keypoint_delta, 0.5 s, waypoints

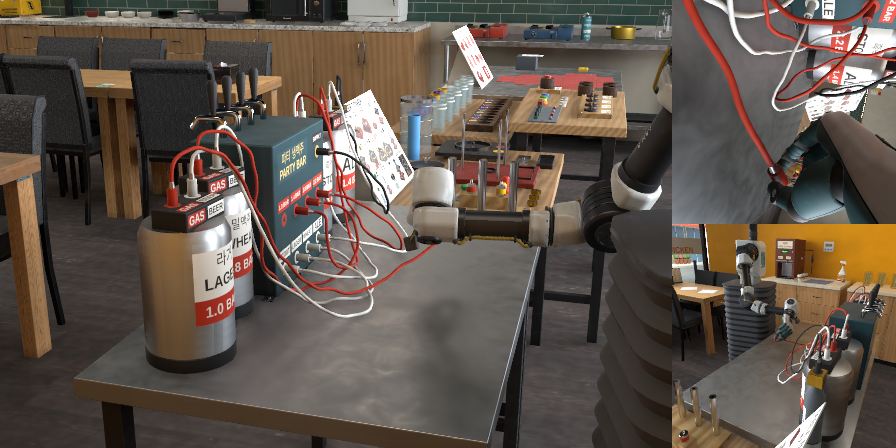R 218 534 1637, 63 61 48, -66 9 75, 4, tips 15 34 124, 16 60 125, 7 45 63, -10 43 57, -22 42 51. Base. Camera 630, 0 30 95, 100 0 0

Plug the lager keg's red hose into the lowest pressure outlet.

R441374439467447579465457557t501508498i501493498m500500500r500500500l500500500 B500500500
